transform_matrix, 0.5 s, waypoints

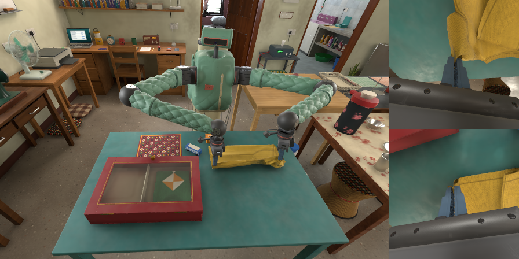R 792 -73 55, 21 0 -98, -98 0 -21, 4. L 825 253 127, 17 10 -98, -88 46 -11, 3. Base. Camera 1438 -239 813, -77 6 -63, 5 100 3
right matrix: 0.001 -0.978 0.209 0.792 -1.000 -0.001 0.003 -0.073 -0.002 -0.209 -0.978 0.055; gripper: 0.004
left matrix: -0.444 -0.880 0.171 0.825 -0.881 0.463 0.095 0.253 -0.163 -0.108 -0.981 0.127; gripper: 0.003
base: 0.000 0.000 0.000

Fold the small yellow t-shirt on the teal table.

right matrix: 0.002 -0.957 0.289 0.772 -1.000 -0.002 0.001 -0.073 0.000 -0.289 -0.957 0.058; gripper: 0.002
left matrix: -0.204 -0.951 0.234 0.764 -0.961 0.240 0.138 0.252 -0.187 -0.197 -0.962 0.134; gripper: 0.002
